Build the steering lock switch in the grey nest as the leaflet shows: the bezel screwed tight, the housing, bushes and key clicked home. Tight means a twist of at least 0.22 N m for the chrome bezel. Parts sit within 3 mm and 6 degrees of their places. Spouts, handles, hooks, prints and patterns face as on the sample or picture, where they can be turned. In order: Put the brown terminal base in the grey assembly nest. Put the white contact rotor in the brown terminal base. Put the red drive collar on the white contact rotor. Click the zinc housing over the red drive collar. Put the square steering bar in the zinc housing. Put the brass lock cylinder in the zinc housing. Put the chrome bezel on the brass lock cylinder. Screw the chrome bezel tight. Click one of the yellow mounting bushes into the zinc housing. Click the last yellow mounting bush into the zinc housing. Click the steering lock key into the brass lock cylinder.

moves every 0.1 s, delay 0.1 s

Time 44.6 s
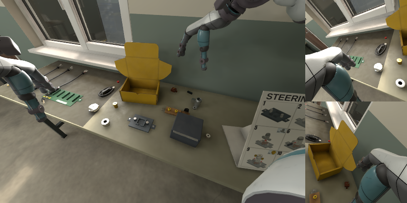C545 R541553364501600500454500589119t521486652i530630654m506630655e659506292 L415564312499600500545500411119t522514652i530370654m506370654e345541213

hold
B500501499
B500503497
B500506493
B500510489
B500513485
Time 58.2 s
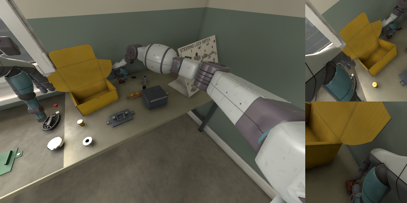C545 R441620423492600502405492531005t524540633i527576635m509554593e564568353 L415564312499600500545500411119t522514652i530370654m506370654e345541213

hold
Rt500503500i500497501
Rt500505500i500496501
Ri501495500
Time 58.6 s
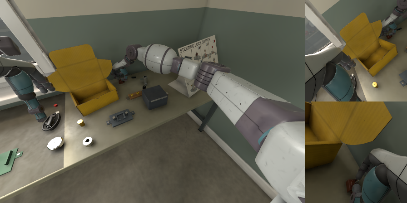C545 R441620423492600502405492531002t524542633i527574636m509554593e564568353 L415564312499600500545500411119t522514652i530370654m506370654e345541213

Rt500504500i501495500
Rt500503500i501495500
Rt500503500i500495500
Rt500504500i500496500
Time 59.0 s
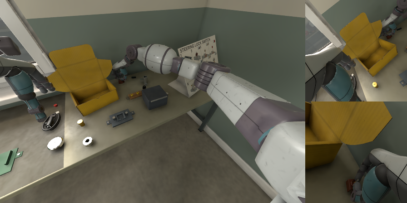C545 R441620423492600502405492531000t524546634i528568636m509554593e564568353 L415564312499600500545500411119t522514652i530370654m506370654e345541213

Rt500500499i500499499
Rt501502498i501498498m500500497
Rt501503497i501497497m500499496
Rt500503499i500497499m500500496
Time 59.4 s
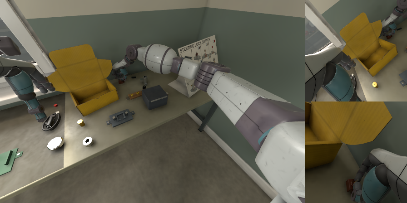C545 R441620423492600502405492531000t524547633i528567635m509554590e564568353 L415564312499600500545500411119t522514652i530370654m506370654e345541213

R500500500t500501500i500499500m500500496
Rm500500496
Rm500500497
Ri500498499
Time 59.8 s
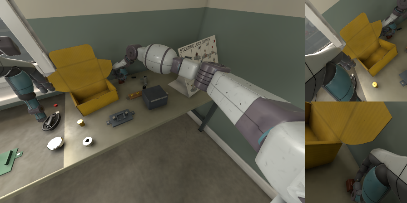C545 R441620423492600502405492531000t524547633i528567635m509554586e564568353 L415564312499600500545500411119t522514652i530370654m506370654e345541213

R503495499500501500500t500504498i500496498e506494501
R509486496500504501500i501496498m500501497
R518482491500509501500t501505498i501496498m500500496
R526487485499515501500
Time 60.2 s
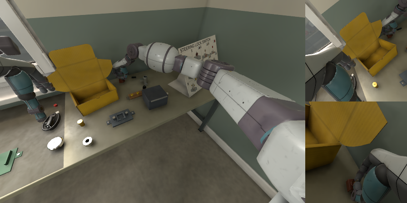C545 R445616421492600503407491536000t524547633i528566635m509555582e571565353 L415564312500600500545500411119t522514652i530370654m506370654e345541213

R529494479499518501500t501506498i501495498m500501497
R528496474499519501500t501506497i501494497
R522494467499519500500t501507496i501493496m500501498
R515492459499519499500t501508496i501492496e527495494
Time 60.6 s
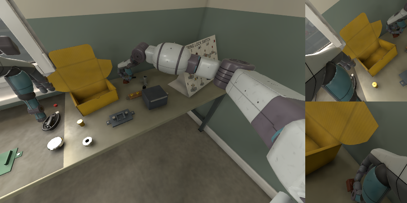C545 R456613411491600504420490559000t524548633i528566635m509556579e588564350 L415564312500600500545500411119t522514652i530370654m506370654e345541213

R510492453499519499500t501510495i501491495e519496495
R509492452500519499500i502491495e513499496
R510494452500519499500t502511495e508502497
R510497452500519498500e502503499
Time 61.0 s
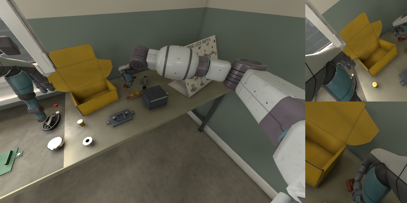C545 R460610392493599507439490578000t524548633i528566635m509556579e595563349 L415564312500600500545500411119t522514652i530370654m506370654e345541213

R505498451499519498500
R498496449499519498500
R495497448499519498500
R497499449499519498500e470509506
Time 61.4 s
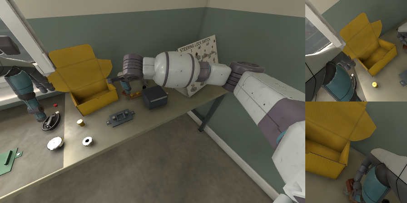C545 R461608369495600508465491593000t524548633i528566635m509556579e590566349 L415564312499600500545500411119t522514652i530370654m506370654e345541213

R499502449499519498500e466510506
R498502449499519498500e459512506
R496501449499519498500e453514505
R496499452499518498500e453502506
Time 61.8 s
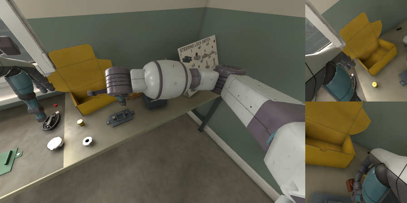C545 R461608351497600509488491599000t524548633i528566635m509556579e576571351 L415564312499600500545500411119t522514652i530370654m506370654e345541213

R496504462499514498500e461490507
R497512477500509498500e474485507
R497515490e485490504
R499509497e492495501
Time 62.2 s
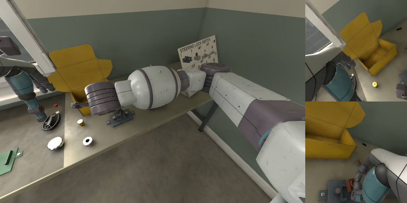C545 R460611340499600509502491600000t524548633i528566635m509556579e565568353 L415564312499600500545500411119t522514652i530370654m506370654e345541213

R499502499499500499500
hold
hold
hold
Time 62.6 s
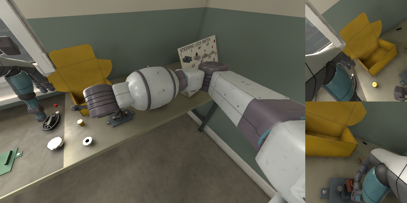C545 R459612340500600509502491600000t524548633i528566635m509556579e564567354 L415564312499600500545500411119t522514652i530370654m506370654e345541213

hold
R500501500498502499500e496495501
R500501499497505498500e491488503
R500501499497506497500e488482504
R500501499497506497500e487479504
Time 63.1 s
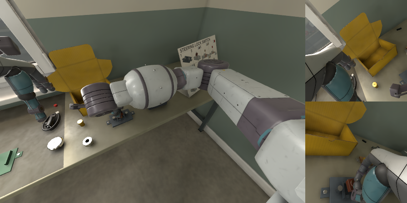C545 R460613339502600505507494600000t524548633i528566635m509556579e562563355 L415564312499600500545500411119t522514652i530370654m506370654e345541213

R500500499497506497500e488479504
R500501499497506497500e490481504
R500502499497506497500e491485503
R500503499498505498500e490489501
